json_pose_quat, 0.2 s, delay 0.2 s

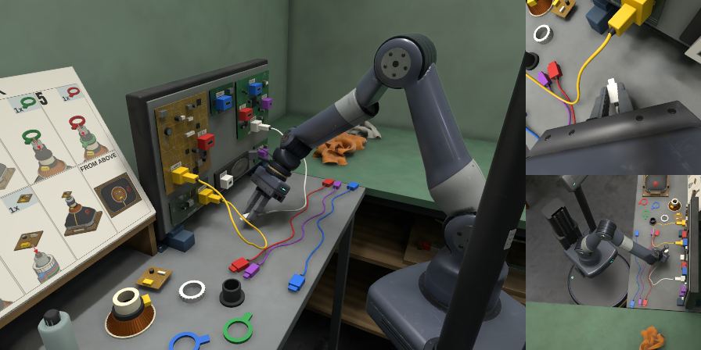R 433 356 42, -8 63 -77, 99 13 0, 17. Camera -342 629 552, 84 -34 -44, -37 -93 0
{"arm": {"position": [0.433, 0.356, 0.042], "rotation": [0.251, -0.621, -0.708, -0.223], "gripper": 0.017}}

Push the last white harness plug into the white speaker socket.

{"arm": {"position": [0.456, 0.361, 0.068], "rotation": [0.211, -0.720, -0.609, -0.257], "gripper": 0.000}}
